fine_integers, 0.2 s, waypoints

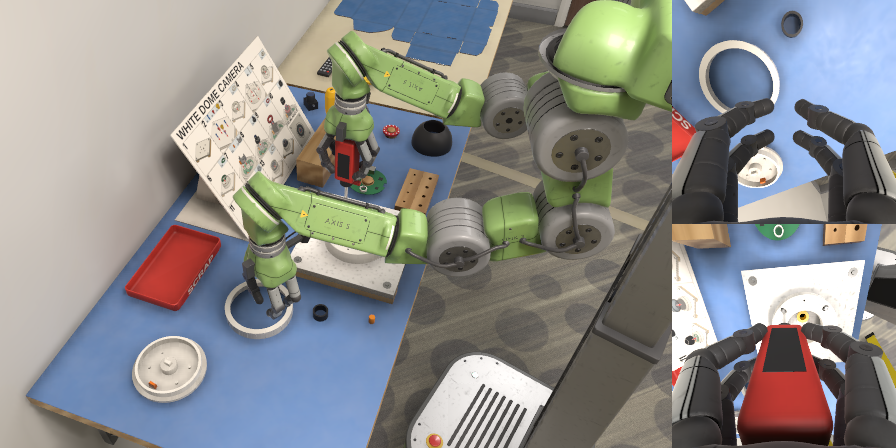R 493 90 206, 0 0 -100, -98 -22 0, 32, tips 19 -23 145, 18 25 145, -18 26 146, -18 -25 146. L 440 405 131, 0 0 -100, -96 28 0, 19, tips 18 18 146, 18 -18 146, -18 -18 146, -18 18 146. Base. Camera -27 900 1042, 38 -57 -72, -82 -57 2
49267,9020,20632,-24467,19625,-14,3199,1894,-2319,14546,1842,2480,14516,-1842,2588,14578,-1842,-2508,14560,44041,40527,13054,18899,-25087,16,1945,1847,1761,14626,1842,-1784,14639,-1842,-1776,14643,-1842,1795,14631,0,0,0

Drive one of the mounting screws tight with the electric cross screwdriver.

49168,8851,19612,-24492,19665,59,1698,1803,622,13212,1942,-1687,12387,-1842,-1703,12393,-1742,1711,12359,44120,40559,13012,18895,-25081,8,1965,1847,1770,14625,1842,-1857,14656,-1842,-1742,14643,-1842,1862,14627,-2,-2,-1
